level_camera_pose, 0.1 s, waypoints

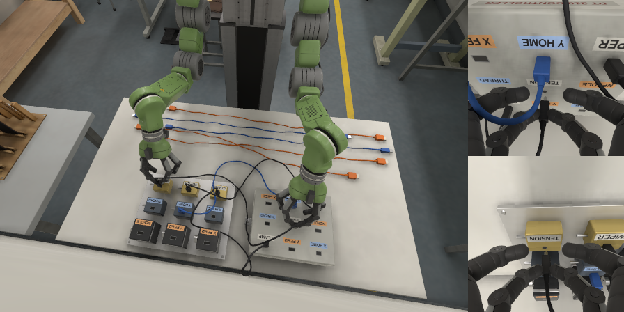R -265 686 284, -7 87 -49, 99 0 -14, 36, tips 18 -26 131, 18 26 131, -18 12 145, -18 -11 145. L 163 657 139, -13 86 -49, 98 5 -17, 36, tips 18 26 130, 18 -26 131, -18 -14 146, -18 9 145. Base. Camera 1580, -2 89 46, 100 3 0
R434672321493587451599500486036t500500500i500500500m500500500r500500500 L541664285487586451598505483036t500500500i500500500m500500500r500500500 B500500500

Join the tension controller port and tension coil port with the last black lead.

R433672321493587451599500486036t500501499i500501500m500477488r500523487 L541666286486586451598506483036t500500501m500525487r500477488
